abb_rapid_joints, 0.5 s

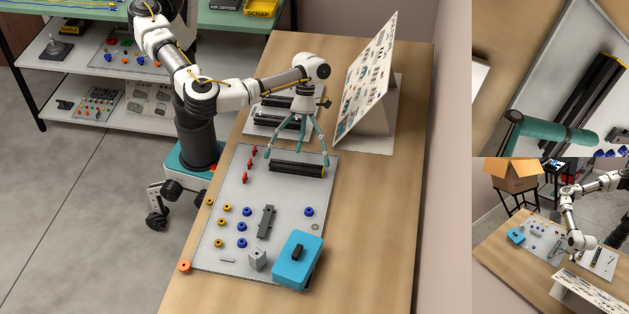R joints 82 41 -86 90 -121 106 -53, 573 -292 23, 7 -49 -87, 13 -86 50, 167, tips 0 51 161, 95 55 194, -95 55 194. Torso joints 356. Base. Camera 1020 -1484 1375, -34 60 -72, 91 40 -9
MoveAbsJ [81.5,41.0,-86.4,89.9,-121.5,105.7,-52.6], vmax, fine, tool0;
g_MoveTo 166.9;
Set_thumb [0.0,50.6,161.1];
Set_index [94.5,55.0,194.4];
Set_middle [-94.7,54.9,194.2];
Set_torso [355.7];
Set_base [0.0,0.0,0.0];

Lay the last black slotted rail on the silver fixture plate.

MoveAbsJ [80.0,40.6,-87.7,88.9,-123.5,104.3,-52.0], vmax, fine, tool0;
g_MoveTo 169.2;
Set_thumb [0.0,53.6,154.1];
Set_index [94.8,55.2,194.3];
Set_middle [-94.8,55.3,194.0];
Set_base [0.0,-0.1,0.0];
